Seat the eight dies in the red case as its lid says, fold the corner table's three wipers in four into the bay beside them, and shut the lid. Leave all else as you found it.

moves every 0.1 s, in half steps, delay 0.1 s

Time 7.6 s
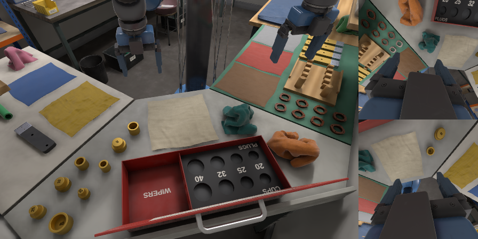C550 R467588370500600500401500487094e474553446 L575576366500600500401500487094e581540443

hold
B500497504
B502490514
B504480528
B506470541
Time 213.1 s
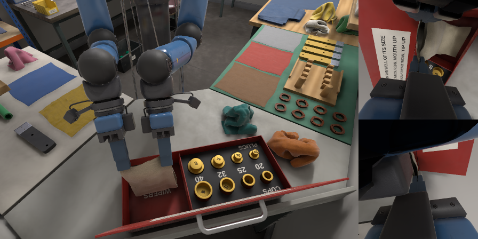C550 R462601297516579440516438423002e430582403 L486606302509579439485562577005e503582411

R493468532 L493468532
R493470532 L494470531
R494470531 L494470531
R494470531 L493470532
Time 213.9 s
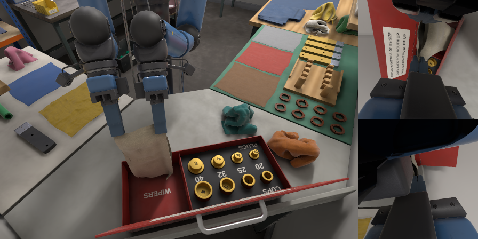C550 R459588312516579440516438423002e429586409 L483592316509579439485562577005e502586417

R494484528 L494486528
R494488525 L494488525
R497494514 L498494516
R499498504
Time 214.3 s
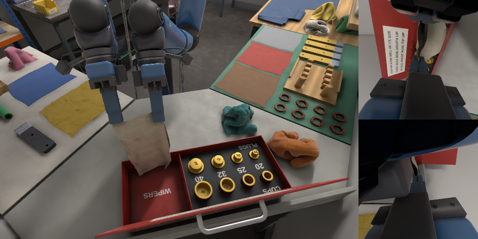C550 R458585317515579440516438423002e428588411 L482589322509579439485562577005e501587419

L500500500
hold
hold
hold
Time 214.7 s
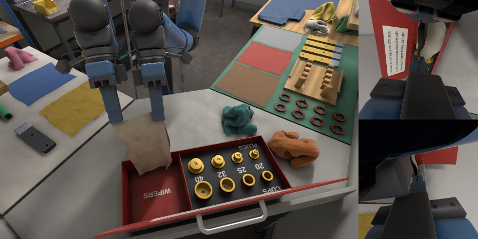C550 R458585317515579441516439423002e428588411 L482589322509579439485561577005e501588420

hold
hold
hold
hold
hold
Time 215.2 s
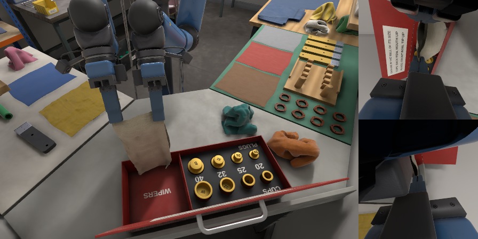C550 R458585317515579440516439423002e428588411 L482589322509579439485561577005e501588420

hold
hold
hold
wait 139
R501486499497500500500 L501486499497500500500
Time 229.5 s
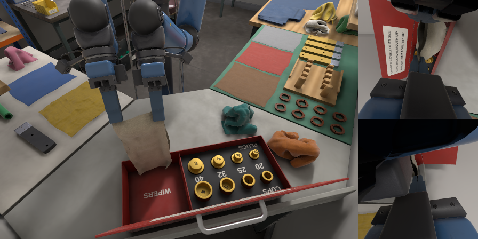C550 R458585317515579440516439423002e428588411 L482589322509579439485561577005e501588420

R500472497496500499500 L501472496494500500500
R501460496493500499500 L500460494493500499500
R500454494492500497500 L500454494492500497500
R501452496492500497500 L501450496492500497500
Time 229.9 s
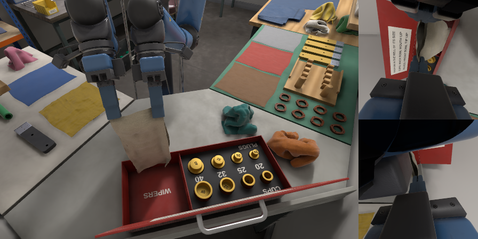C550 R458579317516577438515436425002e429587410 L482584321509577436485564575005e501587418

R500452500490500498500 L500452500490500498500
R499456507490500498500 L499456507490500498500
R498460513493500499500 L497460514493500499500
R497468520493500499500 L496468521494500497500
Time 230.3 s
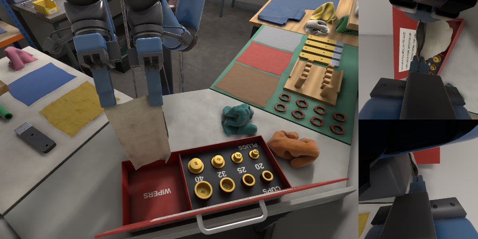C550 R458569317517572433514431430002e430585408 L482574321510572431486569571005e499585417

R495478527 L494478525496500499500
R494488531 L494488528497500500500
R494494531 L494494531
R494498528 L495498530
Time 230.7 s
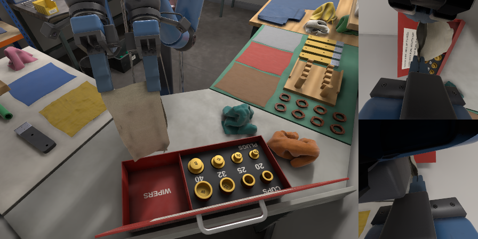C550 R457564322518570430514428432002e430586409 L481569327511569429487572568005e498586418

R495498524 L495498524
R497498514499502499500 L497498514
hold
R500500500500500500500
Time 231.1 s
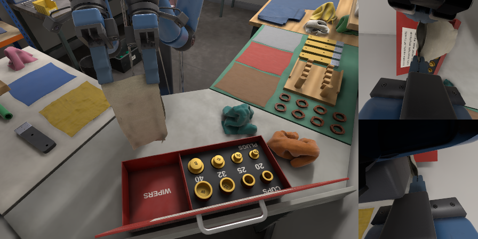C550 R456564327518569430513428432002e429588412 L480568332511569429487572568005e497587421

hold
hold
hold
hold
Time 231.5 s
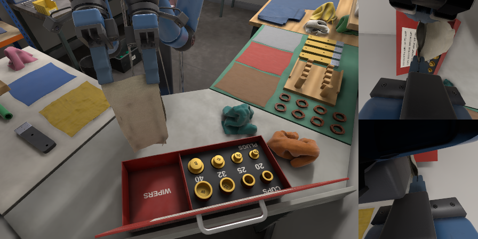C550 R456564327518569430513428432002e429588412 L480568332511569429487572568005e497587421

hold
hold
L497500500
hold
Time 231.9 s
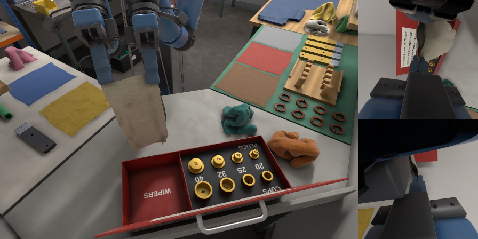C550 R456564327518569430513428432002e429588412 L480568332511569429487572568005e497587421

hold
hold
L501498501
hold
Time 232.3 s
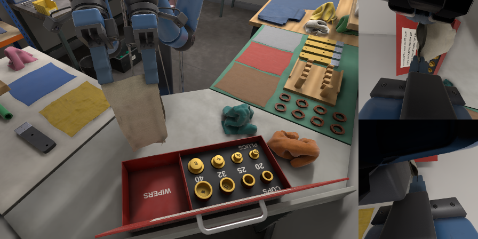C550 R456564327518569430513428432002e429588412 L480568332511569429487572568005e497587421

hold
hold
hold
hold
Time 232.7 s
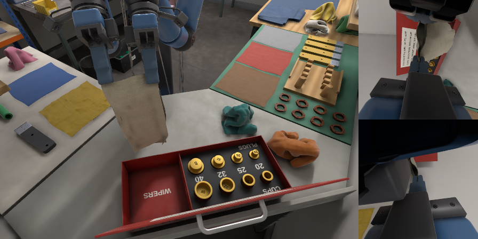C550 R456564327518569430513428432002e429588412 L480568332511569429487572568005e497587421

hold
hold
hold
hold
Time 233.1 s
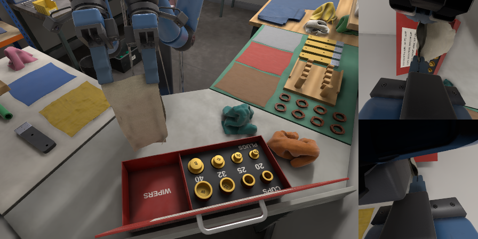C550 R456564327518569430513428432002e429588412 L480568332511569429487572568005e497587421

hold
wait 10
R486480566 L486480566
R476464610 L476464610
R493470530 L493470530
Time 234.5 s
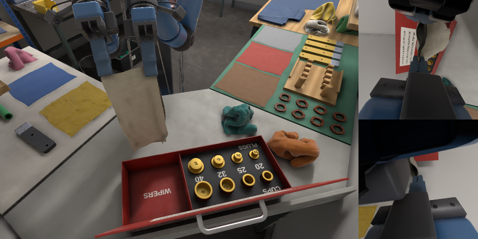C550 R454561335518569430513428432002e429589413 L478566340510569429487572568005e497588423

R514488434 L514488434
R505502476 L506502477
R488508559 L489506558
R497500517 L497498517
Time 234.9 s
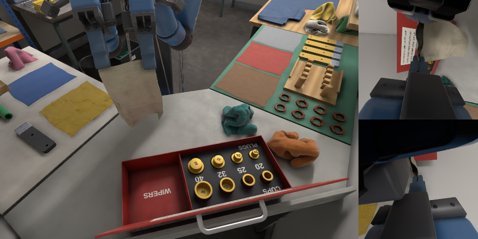C550 R454559335518570431514428432002e430587411 L478564340511570429487571569005e495587422

R513492439 L513492439
R506502472 L507502470
R492514538 L494514537
R495512524 L494512525
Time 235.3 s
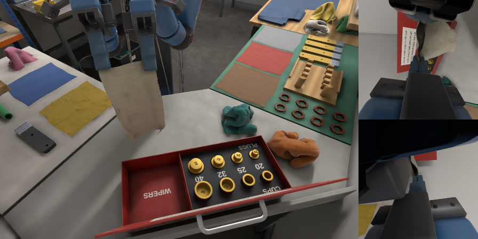C550 R455560334518570430513428432002e430587411 L479564339511570429487572568005e495586421

R504506479 L504506479
R506504469 L506504469
hold
hold
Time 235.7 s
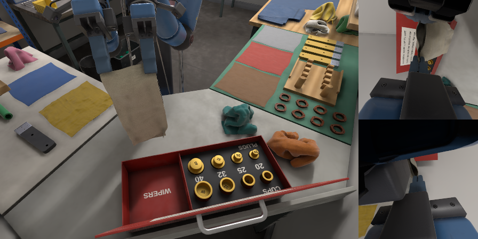C550 R455561332517570430513428432002e429588412 L479566337511569429487572568005e496588422

hold
L500498503
hold
hold
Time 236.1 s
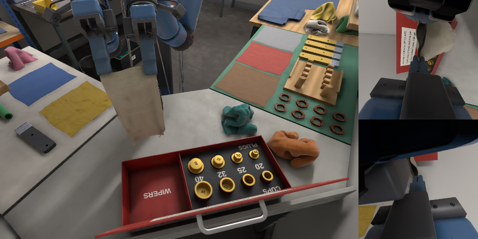C550 R455561332518569430513428432002e429588412 L479566337511569429487572568005e496588422

hold
hold
hold
hold
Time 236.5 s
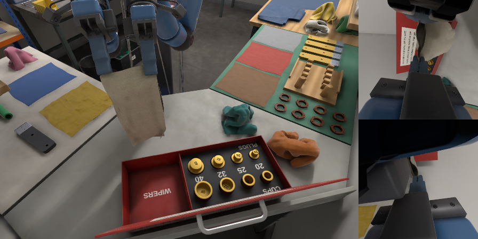C550 R455561332518569430513428432002e429588412 L479566336511569429487572568005e496588422

hold
hold
hold
hold
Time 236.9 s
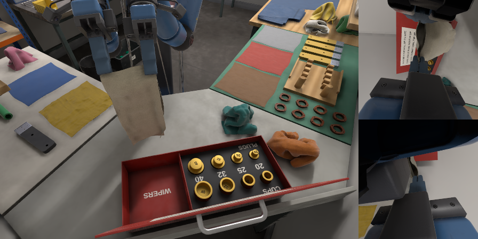C550 R455561332518569430513428432002e429588412 L479566337511569429487572568005e496588422

hold
hold
hold
hold
hold
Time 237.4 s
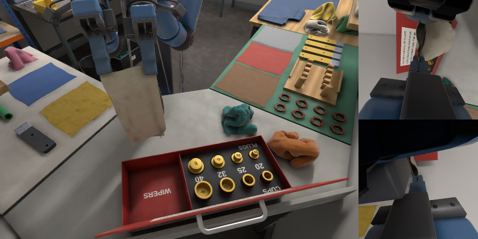C550 R455561332518569430513428432002e429588412 L479566337511569429487572568005e496588422

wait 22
R503514503 L503512503501500501500
R506532506503500500500 L506528506504500501500
R508548509507500501500 L508544509506500500500
R511558511508500503500 L510556510507500501500
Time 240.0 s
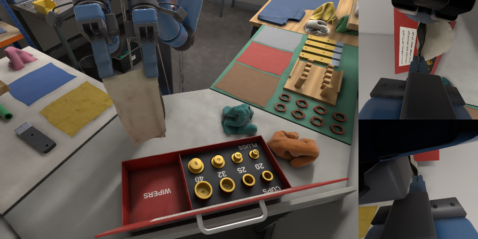C550 R456565332517570431514429431002e429590415 L480569337510571430486571569005e497589424

R513564513507500501500 L511560511507500501500
R513566513508500500500 L513560513507500501500
R510558516508500500500 L511558514508500503500
R507550521507500501500 L508552517508500503500
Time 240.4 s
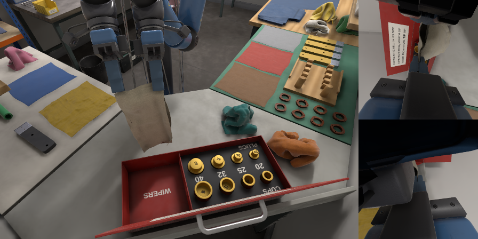C550 R458578335517575436514434427002e427594422 L482582339510574434486567573005e502593430

R507540527507500501500 L507542524507500501500
R507530533 L505532528506500500500
R504522538504500501500 L505524534
R504518541 L504520538503500500500
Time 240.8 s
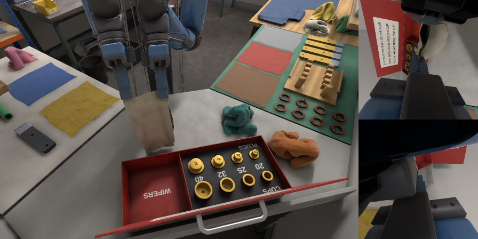C550 R460588340516578439515437424002e425596429 L484592344509578438485563576005e506596437

R505512542 L502514540
R504508544 L504508541
R504508544 L504508541
R504508544 L504508541
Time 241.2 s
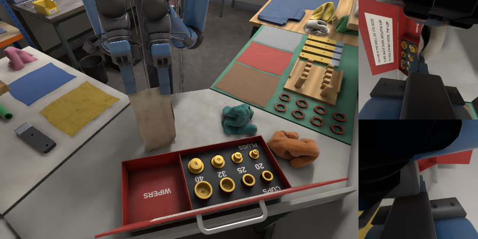C550 R461591350516579440516438423002e423599436 L485595353509579439485562577005e508599444

R504510547 L504508541
R502514548503500500500 L505510542
R502518548 L504514544503500500500
R501520550503500500500 L501516547
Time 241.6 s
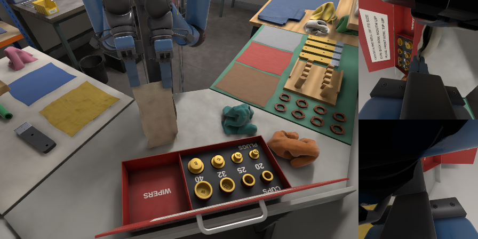C550 R462593360516579441515439423002e420601444 L486597362509579439485562577005e512601452

R501522550 L502518548
R502524551503500500500 L504522547503500500500
R502530551504500501500 L502526545504500501500
R502536548507500501500 L501530547504500501500
